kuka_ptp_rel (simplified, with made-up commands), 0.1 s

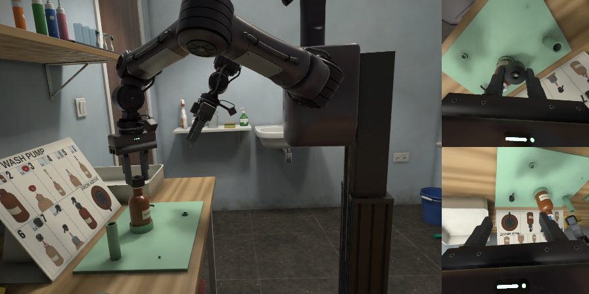R joints 132 29 -116 128 -50 -2 167, 445 -2 244, 43 31 -85, -41 90 12, 80. L joints 121 42 -124 93 -76 22 99, 525 259 187, 0 0 -100, 61 79 0, 35. Torso joints 760. Base. Camera 165 951 415, 18 -96 -21, -98 -18 -5

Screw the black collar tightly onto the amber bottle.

R: PTP_REL {A1 -2.58, A2 -2.38, A3 -0.92, A4 -1.34, A5 3.24, A6 -5.09, A7 -2.68}
L: PTP_REL {A1 -0.15, A2 -2.89, A3 0.52, A4 -2.37, A5 -0.48, A6 1.56, A7 4.18}
L: GRIP(28.8)
SET_torso({t1 -1.1})
